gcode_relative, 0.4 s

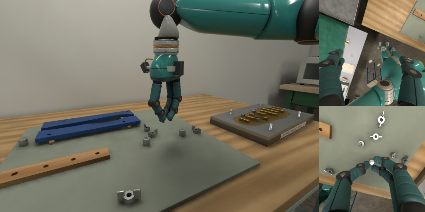R 423 -346 938, 0 0 -100, 7 -100 0, 3, tips 0 -12 146, 12 11 147, -12 5 146. L 327 330 1317, 0 0 -100, 0 -100 0, 126, tips 0 75 145, 12 -74 147, -12 -74 147. Base. Head -46 16. Camera 173 -67 1068, 67 -69 -28, -72 -70 0

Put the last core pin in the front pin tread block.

T1 G91 G1 X-48.4 Y-102.6 Z0.7 A-0.3 B0.0 C-7.9 S0.0
